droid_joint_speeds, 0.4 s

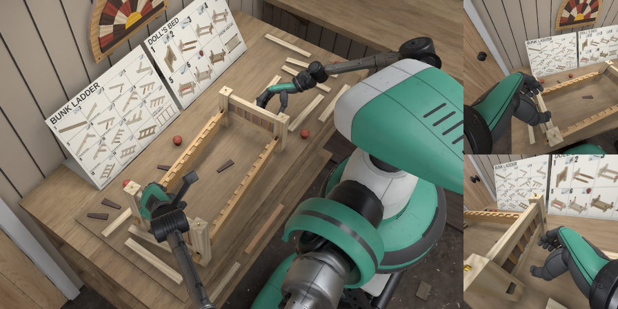R joints 46 75 -77 89 153 -27 -34, 459 -289 101, -6 71 -71, 100 9 1, 50, tips 15 14 124, 21 79 126, 4 80 125, -12 80 122, -27 82 110. L joints 39 104 -38 130 102 -36 42, 407 256 340, 2 -53 -85, -100 -4 0, 50, tips 15 -15 124, 21 -79 125, 4 -79 126, -13 -80 122, -28 -81 110. Torso joints 370. Base. Camera -42 623 1320, 34 -47 -82, -81 -58 0

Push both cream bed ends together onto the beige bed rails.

[-0.16, -0.07, 0.14, 0.00, -0.09, 0.06, 0.04, 0.47, 0.000, 0.000, 0.000, 0.000, 0.000, 0.000, 0.000, 0.000, 0.000, 0.000, 0.000, 0.000, 0.000, 0.000, 0.000, -0.04, -0.03, -0.61, -0.31, 0.39, 0.47, -0.81, 0.48, 0.000, 0.000, 0.000, 0.000, 0.000, 0.000, 0.000, 0.000, 0.000, 0.000, 0.000, 0.000, 0.000, 0.000, 0.000, -0.003, 0.000, 0.000, 0.000]
